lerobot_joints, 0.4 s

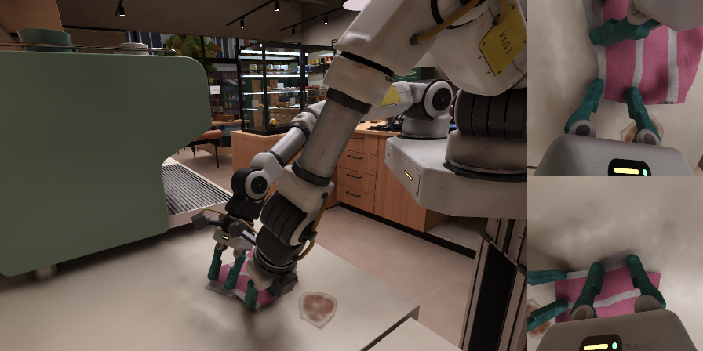R joints -29 86 31 41 -26 31 -18, 529 267 23, 23 44 -87, 89 -47 0, 32. L joints 50 52 23 112 23 14 -101, 440 300 24, 30 -27 -91, -67 -74 0, 32. Torso joints 813. Camera 334 705 364, 22 -94 -28, -98 -21 -5
{"right_j1.pos": -29.2, "right_j2.pos": 85.6, "right_j3.pos": 30.6, "right_j4.pos": 40.5, "right_j5.pos": -25.6, "right_j6.pos": 30.8, "right_j7.pos": -18.1, "right_grip.pos": 44, "left_j1.pos": 49.7, "left_j2.pos": 52.1, "left_j3.pos": 23.0, "left_j4.pos": 111.9, "left_j5.pos": 23.4, "left_j6.pos": 13.9, "left_j7.pos": -100.5, "left_grip.pos": 44, "t1.pos": 813.1}

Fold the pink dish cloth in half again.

{"right_j1.pos": -29.7, "right_j2.pos": 87.4, "right_j3.pos": 30.9, "right_j4.pos": 38.0, "right_j5.pos": -25.5, "right_j6.pos": 31.4, "right_j7.pos": -18.9, "right_grip.pos": 44, "left_j1.pos": 49.5, "left_j2.pos": 53.2, "left_j3.pos": 22.9, "left_j4.pos": 111.2, "left_j5.pos": 23.2, "left_j6.pos": 13.5, "left_j7.pos": -100.6, "left_grip.pos": 44, "t1.pos": 813.1}
